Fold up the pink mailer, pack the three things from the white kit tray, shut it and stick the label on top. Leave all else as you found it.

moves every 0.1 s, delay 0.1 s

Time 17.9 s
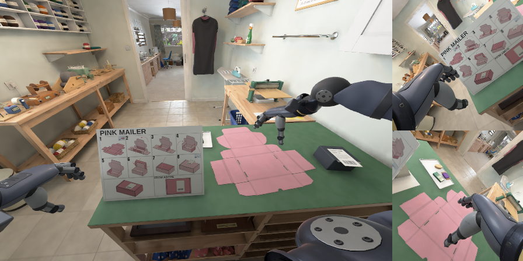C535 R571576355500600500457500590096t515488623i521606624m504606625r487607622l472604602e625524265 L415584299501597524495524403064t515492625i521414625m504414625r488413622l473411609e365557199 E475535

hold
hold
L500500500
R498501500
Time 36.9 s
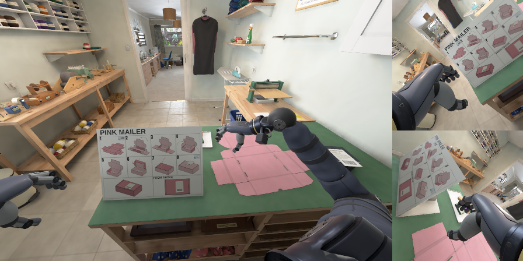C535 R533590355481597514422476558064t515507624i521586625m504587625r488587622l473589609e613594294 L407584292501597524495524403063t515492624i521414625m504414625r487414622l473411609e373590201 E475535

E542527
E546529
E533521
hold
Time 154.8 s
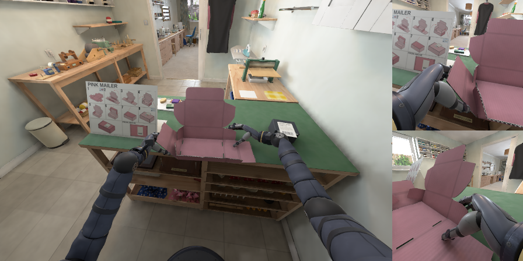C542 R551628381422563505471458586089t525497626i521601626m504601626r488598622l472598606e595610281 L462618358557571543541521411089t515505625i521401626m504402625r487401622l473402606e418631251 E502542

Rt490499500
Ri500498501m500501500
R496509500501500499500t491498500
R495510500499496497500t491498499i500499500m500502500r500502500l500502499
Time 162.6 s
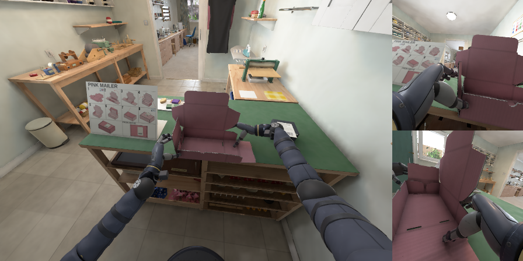C542 R546627379434575491440455566095t522494625i521604625m504604625r487605622l472603603e591602291 L476616353559542569538561430078t515497626i520408628m504401625r487404622l472404606e409628241 E502542

L504500505502506503500
L507498508504512507500
L508498509504513509500
L508499507503512509500
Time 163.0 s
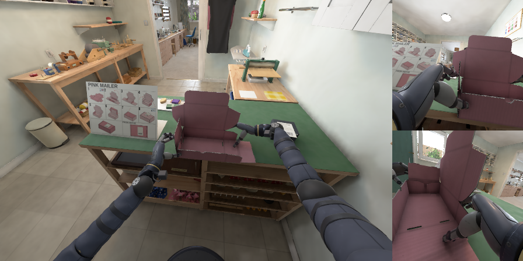C542 R546627379434575491440455566095t522494625i521604625m504604625r487605622l472603603e591602291 L478615354562543565530564429078t515498626i520408628m504401625r487404622l472404606e405626245 E502542

L508498505502511510500
L507499504501509512500
L508499503501507514500
L509499502500506516500
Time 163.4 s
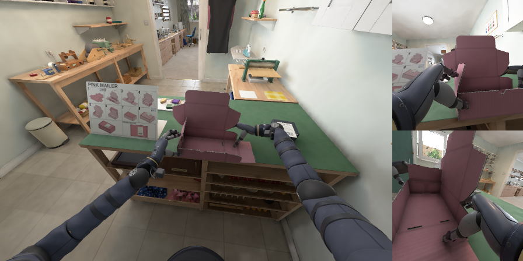C542 R546627379434575491440455566095t522494625i521604625m504604625r487605622l472603603e591602291 L480615355565551557508570429079t515498626i519408628m504401625r487404622l472404606e395617255 E502542

L509500501499506517500
L509501501498506516500
L509502501498506516500i502497499
L508502502497505516500t500499500i502497499
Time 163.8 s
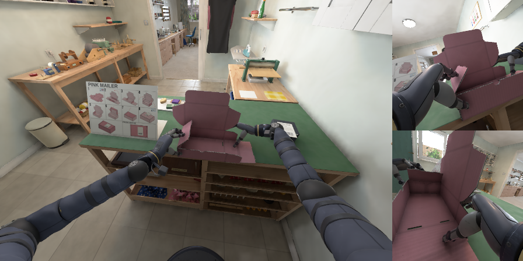C542 R546627379434575491440455566095t522494625i521604625m504604625r487605622l472603603e591602291 L483615355554567551484568428079t515498626i519407628m504401625r487404622l472404606e386601270 E502542

L508503502496505516500e495468530
L507503502496505516500
L506503502495504515500
L505504502494503515500
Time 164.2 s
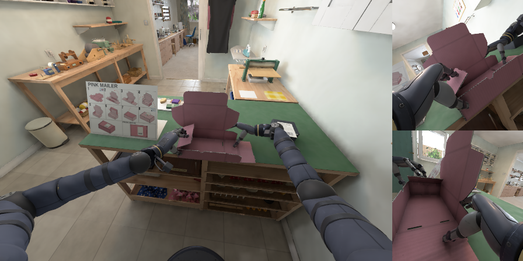C542 R546627379434575491440455566095t522494625i521604625m504604625r487605622l472603603e591602291 L485615355543578545467560427078t515498626i520407628m504401625r487404622l472404606e385591279 E502542

L505504503494503515500t500498500i501497499
L505504503494503516500t500497500i501498499
L504505503493503516500t500496500i501498499m500501500
L503505503493502514500t500496500i501499499
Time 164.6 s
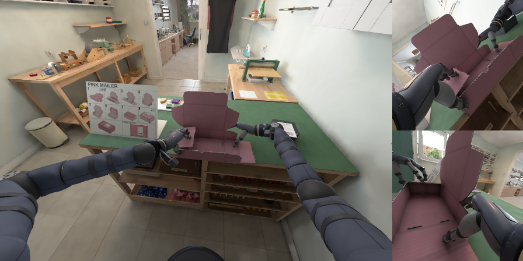C542 R546627379434575492440455566095t522494625i521604625m504604625r487605622l472603603e591602291 L486617355526589537452545425076t515496626i520408628m504401625r487404622l472404606e387583289 E502542

L502503502495501509500t500495500i501499499m500502500r500501500
L501502502t500495500i501500499m500502500l500500501
Lt500494500i500500499m500502500
Lt500494500i500500498m500502500r500501500l500501501
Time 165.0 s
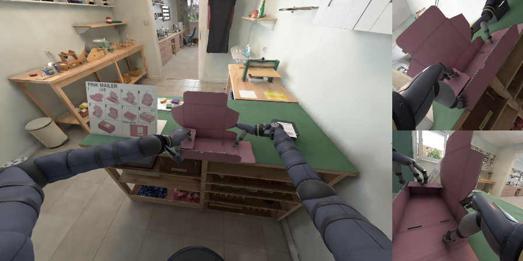C542 R546627379434575491440455566095t522494625i521604625m504604625r487605622l472603603e591602291 L486618355514594531445533423071t516493626i520410628m504403625r487405622l472404606e390578294 E502542

Li500500498m500502500r500502500l500502501
Lt499494500m500502500
Lt499493499i500503499m500503500r500503500l500503501
Li500505500m500504500r500503500l500503501
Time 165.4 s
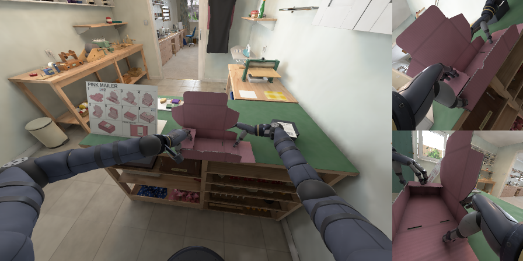C542 R546627379434575491440455566095t522494625i521604625m504604625r487605622l472603603e591602291 L487618355514594531445533423068t516490626i520409626m504405625r487407622l472406607e390578294 E502542

Lt500493499i500506500m500504500r500504500l500503501
Lt500491499i500508500m500505500r500506500l500504501
Lt500490499i500508500m500506500r500506500l500505501
Li500508500m500505500r500506500l500506501e502514495
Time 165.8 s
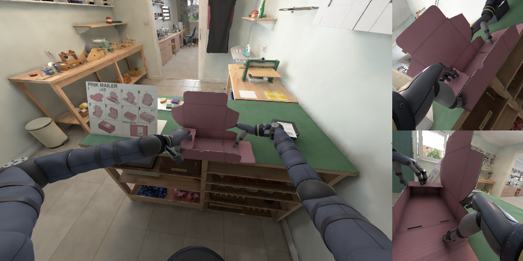C542 R546627379434575492440455566095t522494625i521604625m504604625r487605622l472603603e591602291 L487618355514594531446533423061t516487625i520412626m504409625r487411622l472410609e390578294 E502542

Rt493498500i500498501m500498500r500492500l500495503 L501501502t500494499m500504500r500506500l500505500e505527491
Lt499496499i501504499m500504499r500506500l500505500e507532489
Lt499498499r500505500l500504500e509532489
R499512499 Lt499499500m500502500l500503500e511532488
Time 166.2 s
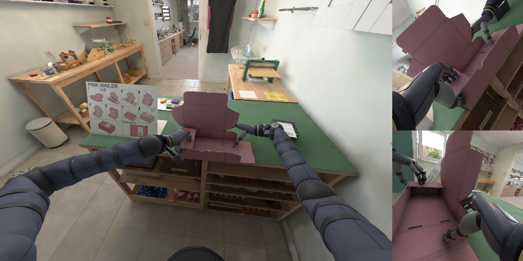C542 R546627378434575492440455566092t522496625i520602625m504603625r487598622l472599605e591602291 L487618355514594531446533423052t516484624i521418626m504416625r488420622l473418609e393590290 E502542

Lt499499500i500501500r500502500l500502500e513532487
Lt499500500e515533487
Re502504497 Le518533486
Le521532485
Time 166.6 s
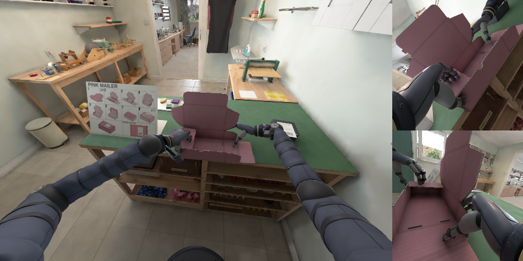C542 R546627379434575492440454566091t523496625i520601626m504603625r487597622l472598606e591602291 L487618355514594531446533423052t516485624i521419625m504417625r488422622l472420609e397601286 E502542

Lm500501500r500501500l500502500e524531485
Le523526487
hold
hold
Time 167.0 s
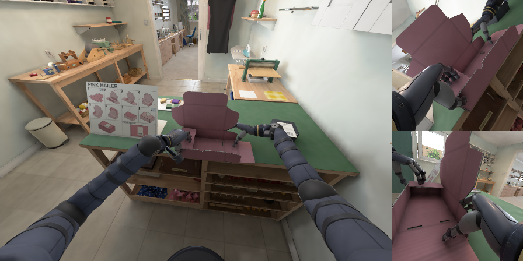C542 R546627379434575492440455566091t523496625i520601626m504603625r487597622l472598606e592602291 L487618355514594531446533423052t515485624i521419625m504417625r488423622l472421609e406613280 E502542

hold
L499505504495500506500
L498508507491500512500t500501500i500499500m500500501r500498500l500497500
L498508509490500514500t500505500i500496500m500498500r500493500l501495501
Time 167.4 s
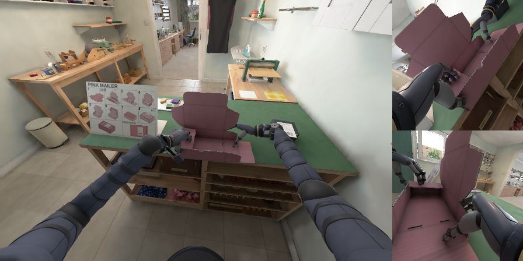C542 R546627379434575492440455566091t523496625i520601626m504603625r487597622l472598606e592602291 L486619356511595529444530422052t515485624i521419625m504417625r488423622l472422609e408613281 E502542

L497508508491501512500t499505500m500498500r500492500l500492500
Ri501501500 L495508505494502510500t499509500i500493500m500494500r499490500l500490499
L493509504496504508500t499505500i500497500m500497500l500495499
L494508503498506507500t500508500i500493500m499491500r499489500l500493498
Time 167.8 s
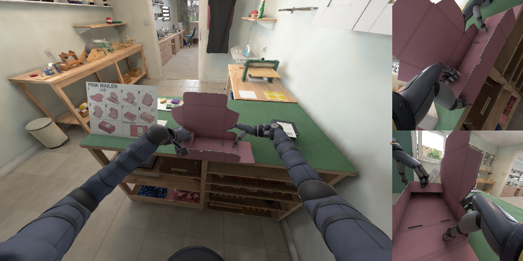C542 R546627379434575492440454566091t523496625i520601626m504603625r487597622l472598606e592602291 L485620357495598519439512421061t515491624i521415625m504415625r488415621l473413610e411609290 E502542

L494507503500508507500t500503500i500497500m499495500l500497499
L496506504502509507500t500504500i500496500m499493500r499492500l500496499
Rt492494499i500502500m500502500r500508500l500505497 L497505506503511506500t500499500i500501500m500499500r500502501l500501500
L498504510505513506500t500494500i500503500m500502500r500505501l500502501
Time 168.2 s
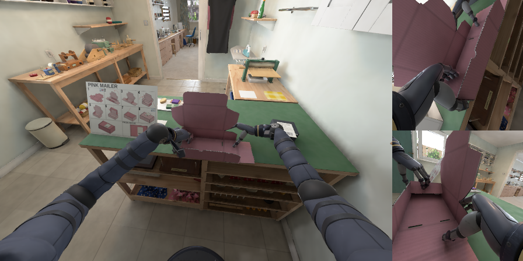C542 R546627379434575492440455566091t524496625i521602625m504603625r487597622l472598606e592602291 L483622358487597521430506429074t515497624i521410625m504407625r487404621l472407608e410606291 E502542

L499503513506514506500t500488500i500506500m500506500r500510500l500504501
L500503514506514506500t501486500i500507501m500506501l500503501
Rt491497499i500499500m500497500r500492499l500495503 L501503512505514505500t500486500r500505500l500504501
L502503512505513503500t500486499i500507500m500507500r500504500l500503500
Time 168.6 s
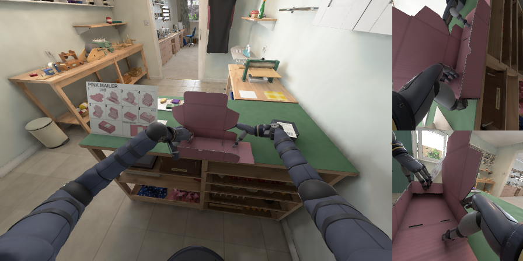C542 R546627379434575492440455566093t524496625i521603625m504604625r487605622l472603603e592602291 L482622362484593532417505445066t515492624i521413626m504409625r487412621l473411609e408603292 E502542

Rm500498500 L503503512506513502500t500487499i500507499r500504500l500504500
L503503512506513501500t501488499i500507499m500505500r500504500l500504500
L503503511505512500500t501487499i500508499m500505500r500506500l500505500
L502503510505512501500t502487499i500508500m500506500r500506500l500506500
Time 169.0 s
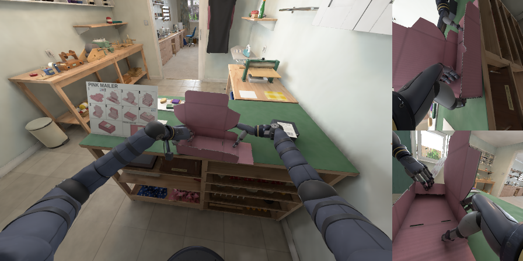C542 R546627379433574492441454567092t525495625i519601625m504602625r487596621l472598606e592602291 L483623367488589543408505462053t514485624i521419625m504416625r487417621l473415609e406601292 E502542

L502502510506512502500t502487499i500507500m500506500r500506500l500506500
L502503509506513502500t502487498i499507499m500505499r500505500l500505500
L502504508506514503500t501486497i499507499m500505499r500505500l500505500
L502505508506513504500t501486497r500504500l500504500
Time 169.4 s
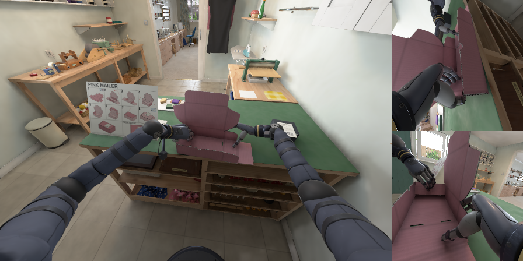C542 R546627379433574492441454567092t525495625i519601625m504602625r487596621l472597606e592602291 L483623370494585552402506480042t515480624i521425625m504422625r487424622l473423609e404599293 E502542

L502505508506512504500i500506500m500503500r500503500l500503500
L502505506505509503500t500488498m500503500r500503500l500503500
L502505504505505502500t500488498
L501505503505502501500t500488498i500504499m500502500r500503500l500502500
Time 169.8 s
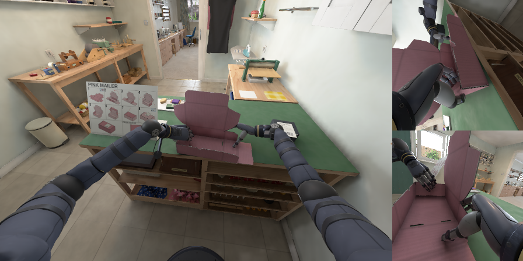C542 R546627379433574492441454567092t525495625i519601625m504602625r487596621l472597606e592602291 L483624373499581559400501497034t515477623i521429625m504427624r487429621l473427609e403597293 E502542

L500506502506501500500t500487497i500505499m500502500l500502500
L499507502505500500500m500502500r500502500l500502500
L499506502504500501500t501489498m500502500r500502500l500502500
L499504502i500504499m500502500l500502500
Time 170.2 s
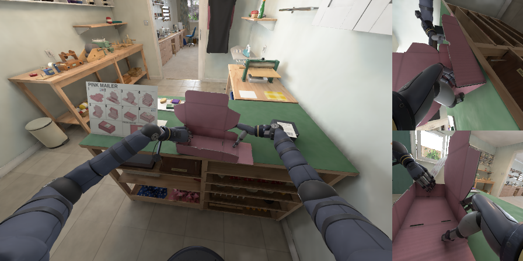C542 R546627379433574492441454567092t525495625i519601625m504602625r487596621l472597606e592602291 L482625373499576565400500499027t514472623i521431624m504429624r487431621l473429609e401599291 E502542

L499503502501501500500t502491499i500505500m500502500r500502500
L499503503501502499500l500502500
L499503504501502499500i500506499m500502500r500502500l500502500
L499502504501502499500t502492498i499506499m500502500r500503500l500503500
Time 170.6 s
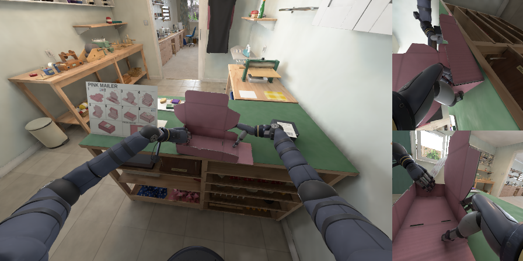C542 R546627379433574492441454567092t525495625i519601625m504602625r487596621l472597606e592602291 L481626374500574568400499501021t514468623i521433625m504432624r487434621l472432609e400599290 E502542

L499502504501503500500t502492498i499506499m500503500
hold
L499502503500501500500t501492498i500507499r500501500l500501500
L500502503500501500500m500502500r500501500l500501500
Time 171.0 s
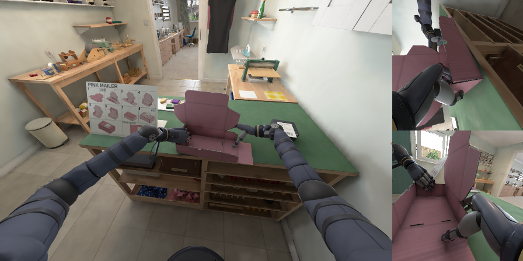C542 R546627379433574492441454567091t525495625i519601625m504602625r487596621l472597606e592602291 L481626374503573568400500504019t515468623i521433625m504434624r487437621l472434609e400598290 E502542

L500503503501502500500t501491498i500508498l500502500
Lr500501500
L499503503
L499504503500501500500
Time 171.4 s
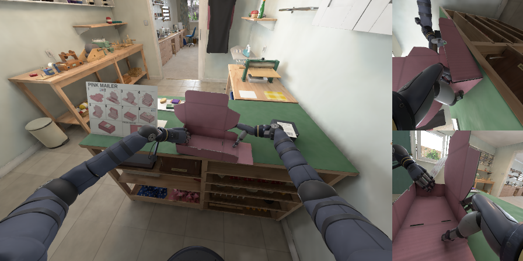C542 R546627379433574492441454567091t525495625i519601625m504602625r487596621l472597606e592602291 L481626374504572569400500507018t515468623i521434625m504435625r487437621l472436609e399598290 E502542

hold
L500504503
L500504503500500500500
hold
hold
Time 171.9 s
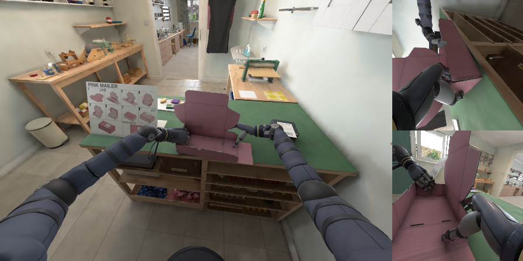C542 R546627379433574492441454567091t525495625i519602625m504602625r487596621l472597606e592602291 L481626375506572570400500508018t515467623i521434625m504435625r487438621l472436609e399598290 E502542

R500511499501503499500 L498503504498503501500t502482494i499513497m500505498r500501500
R501511500501508499500 L497503504496507501500t503472488i499518494m500508497
R502511500501509499500 L496503504495507501500t503472488i499519494
R502511500501508499500 L497503504496506501500t503473488i499521493m500509497r501505498l500501500
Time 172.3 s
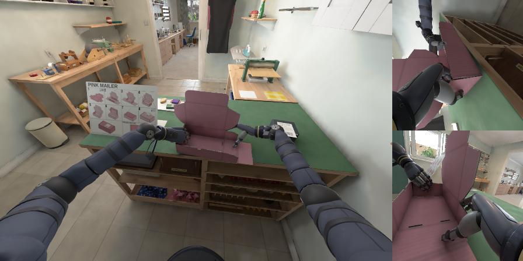C542 R547627379434575498447455571089t525496625i520599626m504602625r487596621l472597606e594605287 L480626375510574566401500515015t515465622i521433625m504435624r487438622l472436609e399596292 E502542

R501511501501506500500 L499503503497504500500i500522493
Rt490493498i500506498m500503500r500506500l500506497 L499503503497502500500t502475489
Rt488491497 L499503503497501501500r500503499
Rt486490497r500506500 L499503503497501501500
